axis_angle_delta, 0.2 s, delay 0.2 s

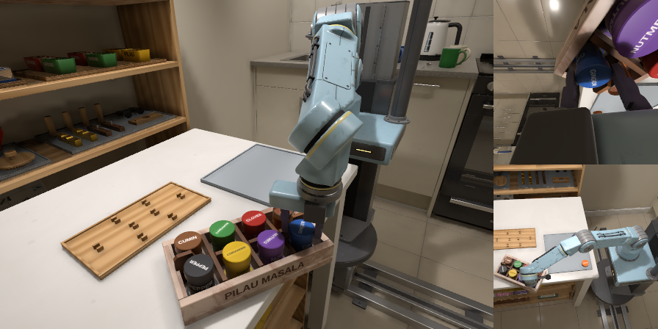R 700 171 66, -11 -3 -99, 25 -97 1, 47. Base. Camera 1078 298 400, -72 -52 -46, -56 82 -3

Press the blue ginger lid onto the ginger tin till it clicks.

position: 0.0 0.0 -0.8; rotation: 0.54 0.84 0.07 0.6; gripper: 3.7
base: 0.0 0.0 0.0
